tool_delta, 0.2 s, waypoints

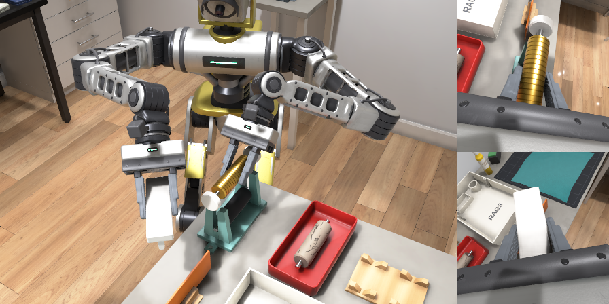R -132 597 570, 11 64 -76, -99 0 -14, 43. L 2 663 734, -37 71 -60, -85 0 52, 35. Base. Camera 1599, -1 63 78, 100 2 0

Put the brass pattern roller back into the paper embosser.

R500500500500500500489 L498500502500500500489
